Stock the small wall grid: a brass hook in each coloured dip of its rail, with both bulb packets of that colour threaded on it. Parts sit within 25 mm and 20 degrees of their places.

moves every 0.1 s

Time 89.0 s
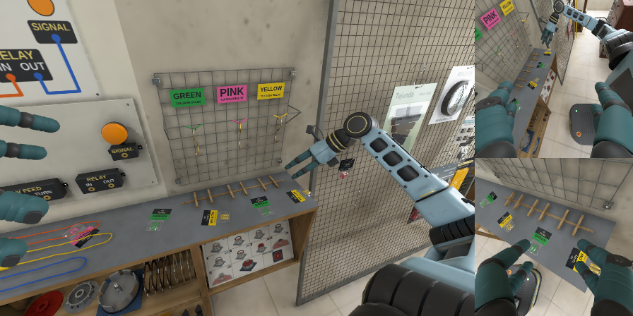C532 R550591381445579525565522573066t519459631i519541631m481541631r481459631e604575299 L453524285561563549556509418111t519566631i519434631m481434631r481566631e383549227 E467532

R501522501491517497500
R500511500
hold
R500500499500501500500
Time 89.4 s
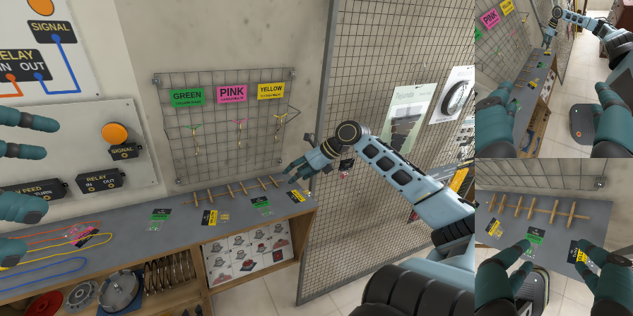C532 R551599381452584526578527556066t519459631i519541631m481541631r481459631e604574299 L453524285561563549556509418111t519566631i519434631m481434631r481566631e383549227 E467532

hold
hold
B501503498
B504511493
B508523486
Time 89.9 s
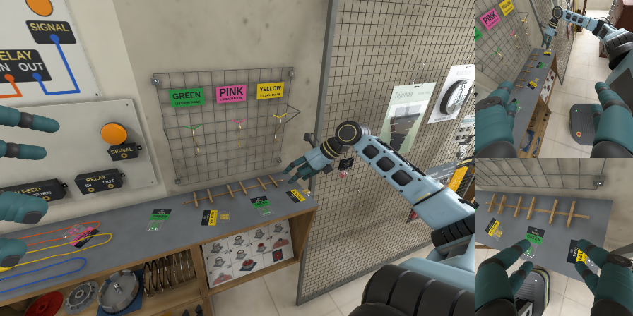C532 R550599381452584526579528555066t519459631i519541631m481541631r481459631e603575298 L453523285560563549556509418111t519566631i519434631m481434631r481566631e382549226 E467532

B512536480
B516546474
B519554469
B521559465
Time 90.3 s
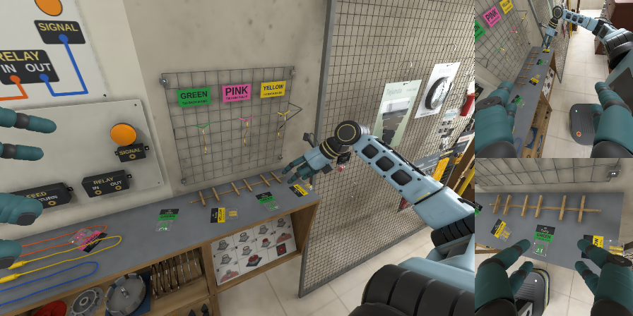C532 R550599382452584527579527556066t519459631i519541631m481541631r481459631e604574299 L452524284561563549557509418111t519566631i519434631m481434631r481566631e383549227 E467532

B522561463
R501500499 B522560464
B521557466
B519552470
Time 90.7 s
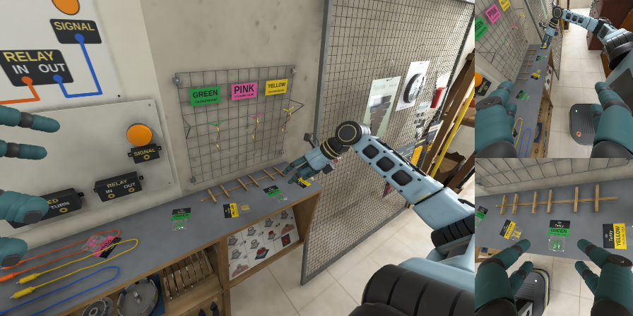C532 R551599382452584526579527555066t519459631i519541631m481541631r481459631e604575299 L453524285561563549556509418111t519566631i519434631m481434631r481566631e384549227 E467532

B516544474
B512533480
B507521487
hold
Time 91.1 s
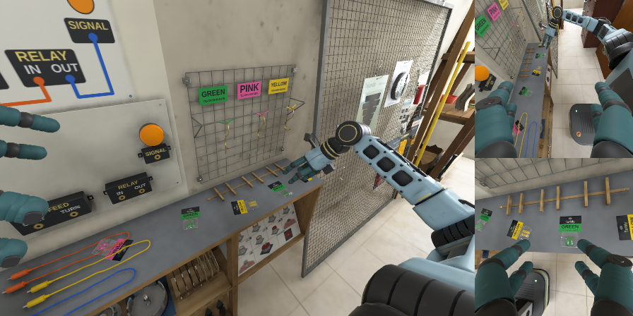C532 R551599382453584527579527555066t519459631i519541631m481541631r481459631e606575299 L453524285561563549556509418111t519566631i519434631m481434631r481566631e385548227 E467532

hold
hold
hold
hold
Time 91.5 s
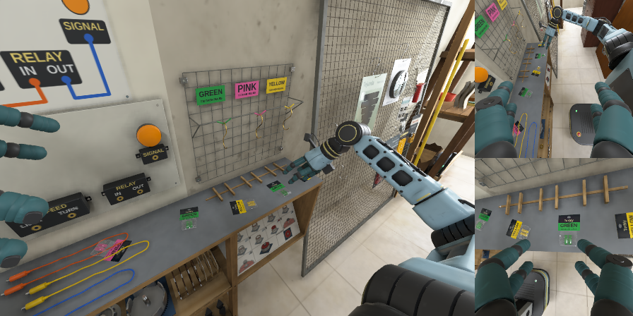C532 R551599381452584526579528555066t519459631i519541631m481541631r481459631e603575298 L453523285560563549556509418111t519566631i519434631m481434631r481566631e383548227 E467532

hold
hold
hold
hold
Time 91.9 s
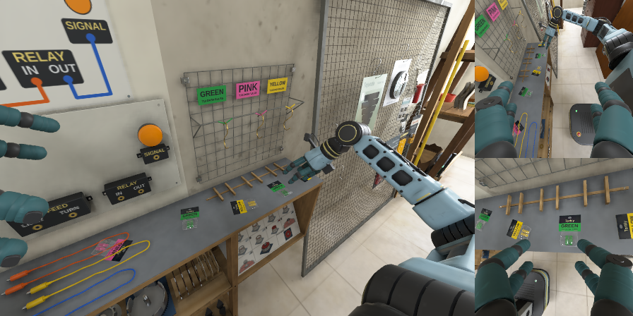C532 R551599382452584526579527555066t519459631i519541631m481541631r481459631e604575299 L453524285561563549556509418111t519566631i519434631m481434631r481566631e383549227 E467532

hold
hold
E502500
E519503
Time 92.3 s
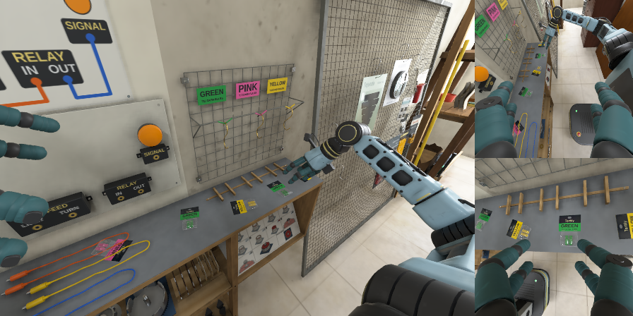C532 R551599381452584526579527555066t519459631i519541631m481541631r481459631e604575298 L453524285561563549556509418111t519566631i519434631m481434631r481566631e383549227 E467532

E548507
E580512
E602515
E605515
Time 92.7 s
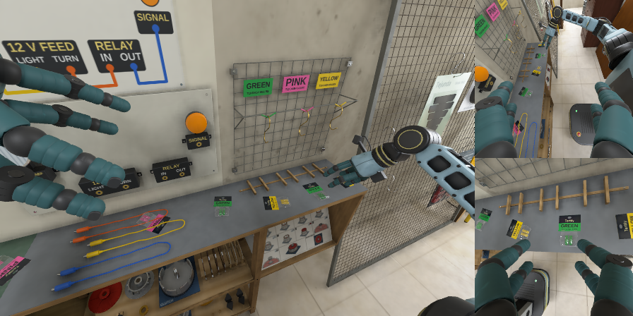C535 R589598362461584538591527533066t519459631i519541631m481541631r481459631e618574268 L469523295571563531533509406111t519566631i519434631m481434631r481566631e387548258 E482535

E588513
E555508
hold
hold
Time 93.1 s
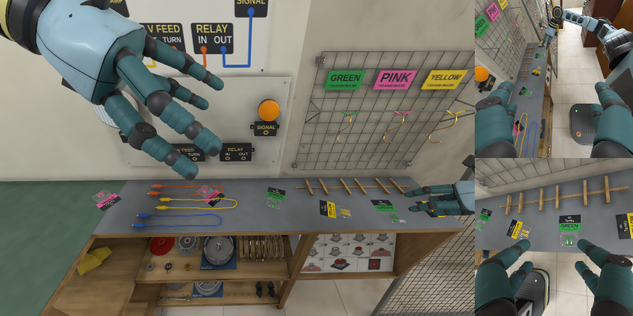C537 R624597330474584548596527504066t519459631i519541631m481541631r481459631e624573232 L489522301577563508503509400111t519566631i519434631m481434631r481566631e400547290 E499537

hold
hold
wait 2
R505502500504500503500
R512505501508500506500
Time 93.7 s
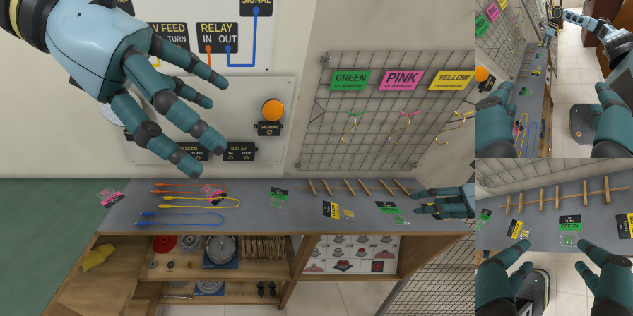C537 R625598329474583549596528504066t519459631i519541631m481541631r481459631e624573230 L490522301577563508502509400111t519566631i519434631m481434631r481566631e400547291 E500537

R523511502515499512500
R532517503520498517500
R541527504520497523500
R544534504515495525500
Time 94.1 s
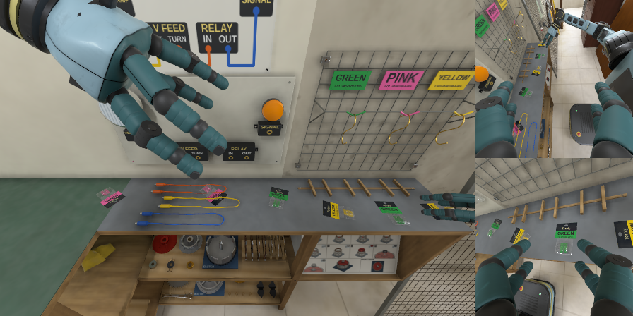C537 R634602331459568561590543512066t519459631i519541631m481541631r481459631e622580230 L490522301577563508502509400111t519566631i519434631m481434631r481566631e400547291 E500537

R530531500499494518500
R510522496482493507500
R491511496470494494500
R480503497466496484500
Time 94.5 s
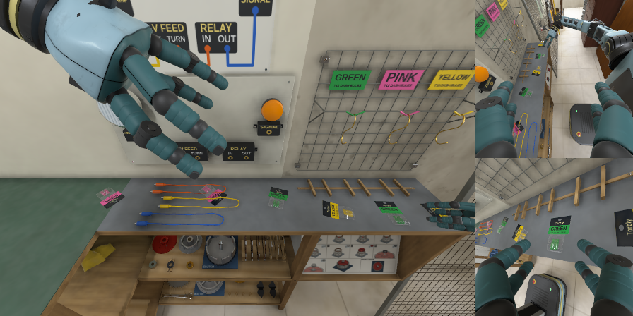C537 R639611331445567551581557514066t519459631i519541631m481541631r481459631e624573241 L490522301577563508502509400111t519566631i519434631m481434631r481566631e400547291 E500537

R474497504471500474500
R471493512478504466500
R470490521489506461500
R471488527498507459500
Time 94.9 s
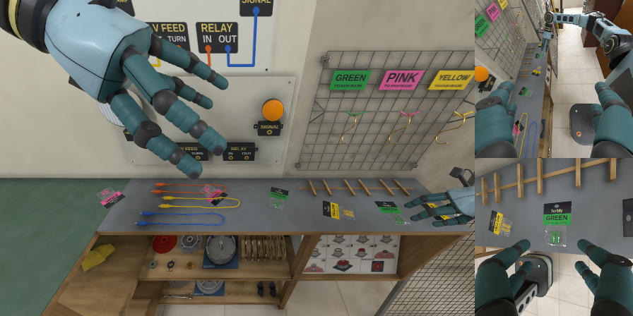C537 R631611334472592528596529499066t519459631i519541631m481541631r481459631e625563244 L490522301577563508502509400111t519566631i519434631m481434631r481566631e400547291 E500537

R474490531504507461500
R478495532507506465500
R485502529507505473500
R491509523505503481500
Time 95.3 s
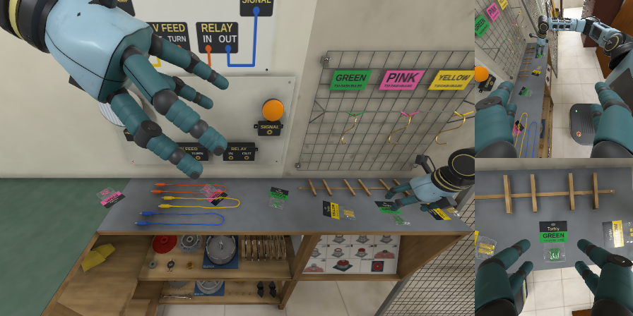C537 R626610342508595532600493493066t519459631i519541631m481541631r481459631e623570250 L490522301577563508502509400111t519566631i519434631m481434631r481566631e400547291 E500537

R496509514
R498506506
hold
hold
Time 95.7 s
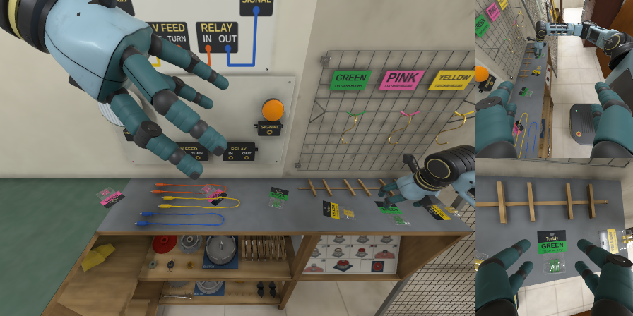C537 R625612347521592534598481491066t519459631i519541631m481541631r481459631e622574253 L490522301577563508502509400111t519566631i519434631m481434631r481566631e400547291 E500537

hold
R499500499
hold
hold
R500500499
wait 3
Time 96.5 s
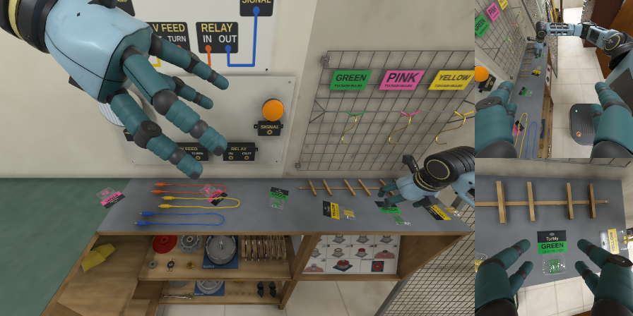C537 R625613347520592534598481491066t519459631i519541631m481541631r481459631e622574253 L490522301577563508502509400111t519566631i519434631m481434631r481566631e400547291 E500537

R501502501497500501500
R502505503493500504500
R504510507488500507500
R505515510483499510500
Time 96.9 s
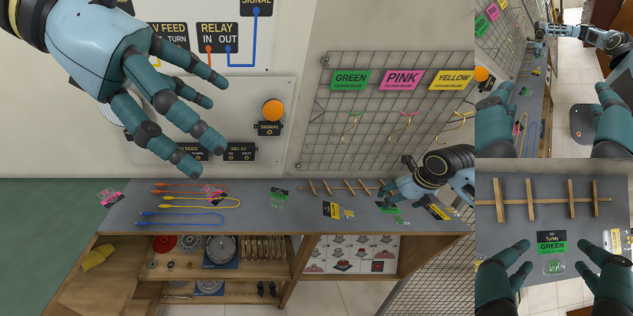C537 R625614348518594530598483492066t519459631i519541631m481541631r481459631e620576257 L490522301577563508502509400111t519566631i519434631m481434631r481566631e400547291 E500537

R505519511481499511500
R504521511481499511500
R502520508484499509500
R501518506487499507500
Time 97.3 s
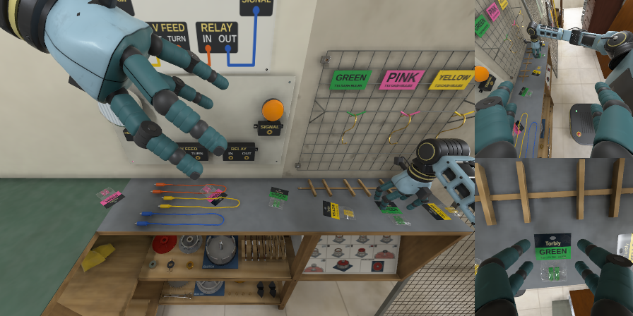C537 R627621351504600509600496495066t519459631i519541631m481541631r481459631e611579272 L490522301577563508502509400111t519566631i519434631m481434631r481566631e400547291 E500537

R500515503491499504500
R500512501
hold
R499504499499500500500
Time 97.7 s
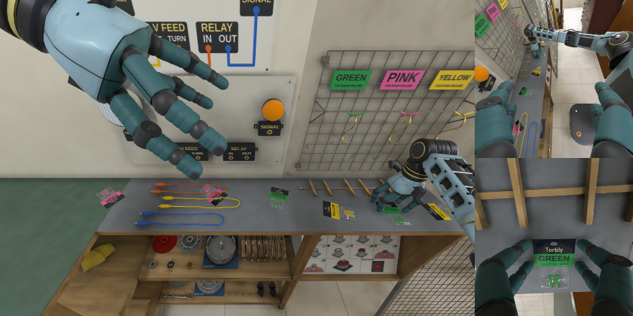C537 R627626352500600501600500496066t519459631i519541631m481541631r481459631e607578278 L490522301577563508502509400111t519566631i519434631m481434631r481566631e400547291 E500537

hold
Rt500505500i500494500m500494500r500505500
Rt500512500i500488500m500488500r500512500
Rm500488500
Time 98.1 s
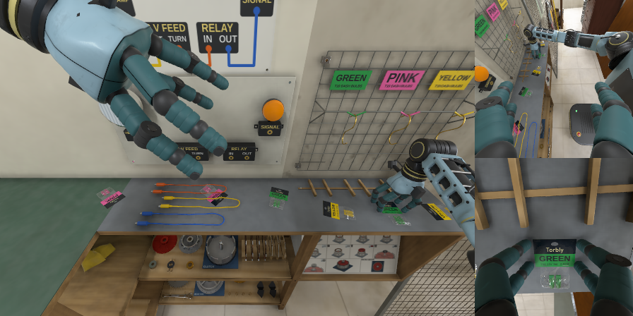C537 R627626353500600500600500496063t519460631i519540631m481539631r481461631e607578279 L490522301577563508502509400111t519566631i519434631m481434631r481566631e400547291 E500537

Rt500504500i500497500m500497500r500504500
Rt500504499i500493499m500493499r500507499
Rt500508499i500488498m500488498r500513498
Rt500510498i500485497m500485497r500516497
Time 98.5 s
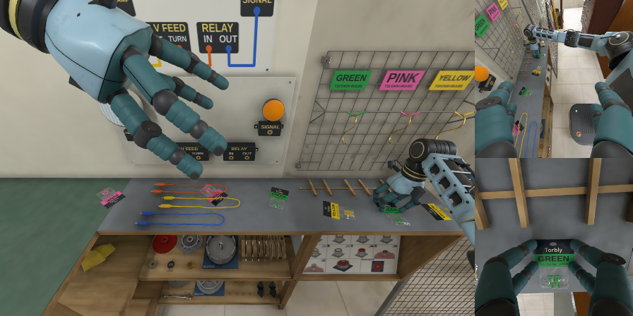C537 R627626353500600500600500496044t519469631i519530631m481529631r481469631e607578279 L490522301577563508502509400111t519566631i519434631m481434631r481566631e401547291 E500537

hold
hold
R501498498503500499500
R501493497505500499500
R501487495510500499500
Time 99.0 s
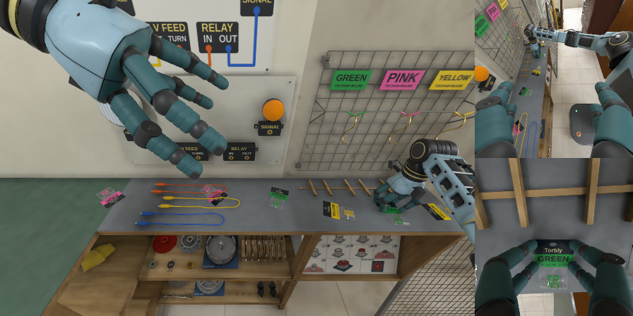C537 R627625352500600502600500496044t519469631i519530631m481529631r481469631e608578277 L490522301577563508502509400111t519566631i519434631m481434631r481566631e400547291 E500537

R500480493514500500500
R500474489518500500500
R498469488521500500500
R492470492523500496500
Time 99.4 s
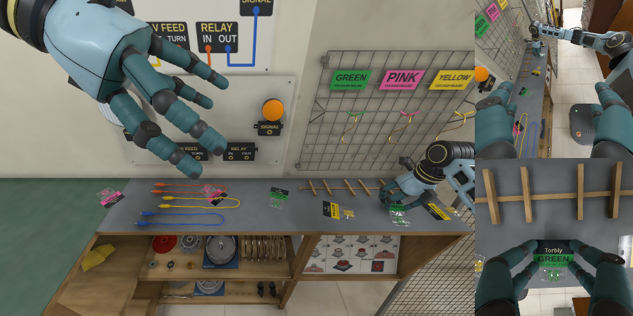C537 R628620351501599517600500496044t519469631i519530631m481529631r481469631e615579265 L490522301577563508502509400111t519566631i519434631m481434631r481566631e400547291 E500537

R484476499524500492500e522488456
R471491511521500485500
R461504521518501480500
R451510526515502478500
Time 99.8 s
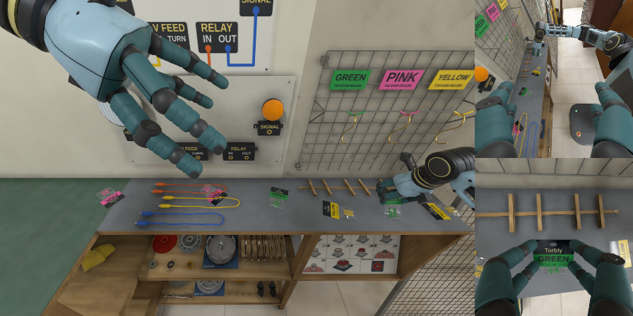C537 R621614353515590542599486494044t519469631i519530631m481529631r481469631e620577255 L490522301577563508502509400111t519566631i519434631m481434631r481566631e400547291 E500537

R447507525514502479500
R447495515514500485500
R450482504514499491500
R455472493513497498500
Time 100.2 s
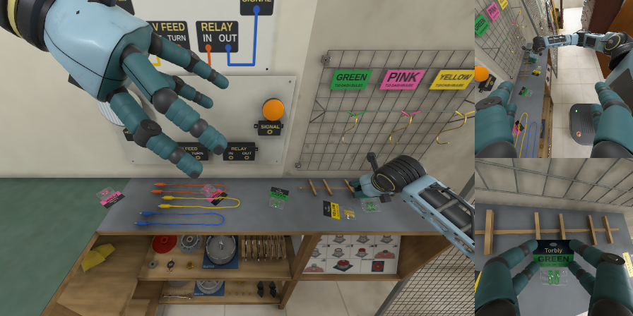C537 R608615359531579552595470490044t519470631i519530631m481529631r481469631e616584259 L490522301577563508502509400111t519566631i519434631m481434631r481566631e401547291 E500537

R461468487511497502500
R466465483510496505500
R470463481510495507500e510486487
R472462479509495509500e512482485
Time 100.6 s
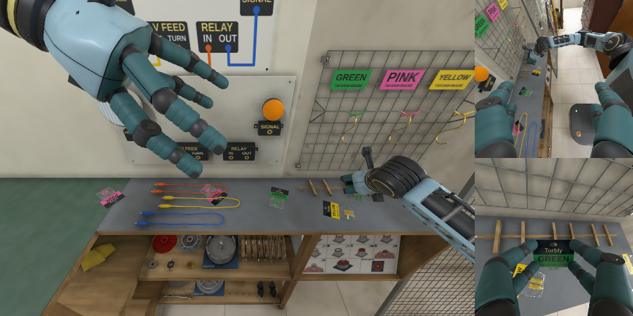C537 R594603355527572564596474489044t519470631i519530631m481530631r481469631e618582257 L490522301577563508502509400111t519566631i519434631m481434631r481566631e401547291 E500537

R473461478509494509500
R474461479508494509500
R474460480508494509500
R474459481508495510500
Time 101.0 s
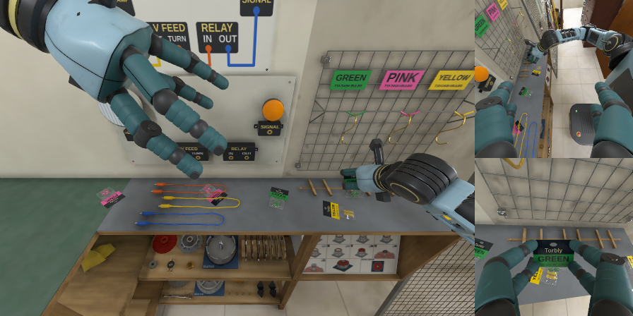C537 R586592350517567572598483492044t519470631i519530631m481530631r481469631e621576252 L490522301577563508502509400111t519566631i519434631m481434631r481566631e400547291 E500537

R475459483509495510500
R476460486509495509500
R478463490508495508500
R482467497506496506500
